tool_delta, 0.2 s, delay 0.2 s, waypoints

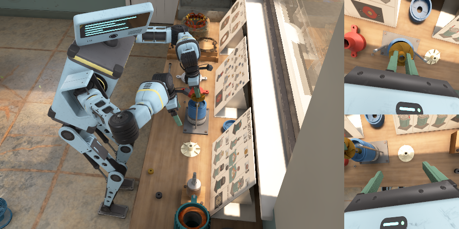R 27 1135 1214, 33 94 3, 4 2 -100, 107. L 128 1167 1402, 24 97 -3, -11 0 -99, 20. Base. Camera 1360, 0 68 73, 100 0 0

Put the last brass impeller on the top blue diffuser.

R500500499 L495500522499501501480 B500500500
